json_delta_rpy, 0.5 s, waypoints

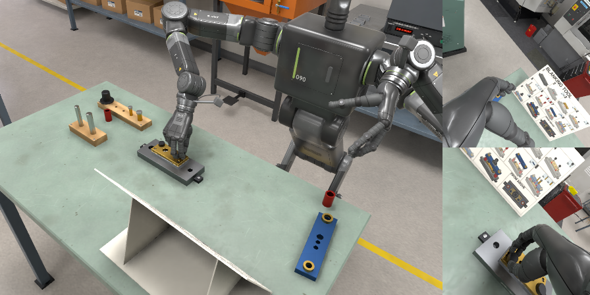R 443 -241 69, 0 0 -100, 97 26 0, 14, tips 15 32 123, 24 60 125, 7 62 125, -10 43 56, -22 42 51. L 405 215 370, 57 -68 -47, -55 -73 40, 96, tips 15 12 123, 21 -106 124, 4 -106 125, -13 -107 122, -28 -104 102. Base. Camera 1087 369 816, -63 -45 -63, -61 79 5

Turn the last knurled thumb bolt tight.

{"right": {"position": {"x": 1.4, "y": -0.4, "z": -0.1}, "rotation": {"roll": -0.2, "pitch": 0.1, "yaw": -58.7}, "grip": 0.00, "thumb": {"thumb_x": 0.3, "thumb_y": 16.1, "thumb_z": -5.8}, "index": {"index_x": -2.0, "index_y": -9.2, "index_z": -3.1}, "middle": {"middle_x": -0.6, "middle_y": -9.1, "middle_z": -4.1}, "ring": {"ring_x": -0.1, "ring_y": 0.3, "ring_z": -0.2}, "little": {"little_x": 0.4, "little_y": 0.0, "little_z": 0.0}}, "left": {"position": {"x": 0.1, "y": 0.1, "z": -0.1}, "rotation": {"roll": 0.0, "pitch": 0.1, "yaw": 0.0}}, "base": {"forward": -0.3, "left": 0.1, "turn_left": 0.0}}
